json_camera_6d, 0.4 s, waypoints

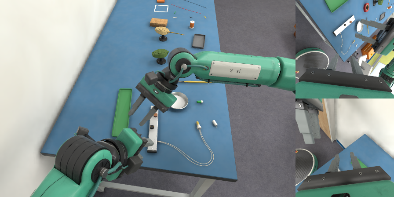R -31 56 591, -58 74 34, -72 -66 20, 36. L -12 136 510, 46 14 87, 57 -80 -17, 40. Camera 727, -3 -61 -79
{"right": {"position": [-0.031, 0.056, 0.591], "rotation": [-0.372, 0.124, -0.920, -0.723, -0.660, 0.203], "gripper": 0.036}, "left": {"position": [-0.012, 0.136, 0.510], "rotation": [-0.678, -0.579, 0.453, 0.570, -0.803, -0.173], "gripper": 0.040}}

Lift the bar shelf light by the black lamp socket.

{"right": {"position": [-0.002, 0.064, 0.693], "rotation": [-0.358, 0.668, -0.652, -0.923, -0.358, 0.140], "gripper": 0.036}, "left": {"position": [0.009, 0.136, 0.514], "rotation": [-0.697, -0.558, 0.450, 0.511, -0.827, -0.234], "gripper": 0.040}}
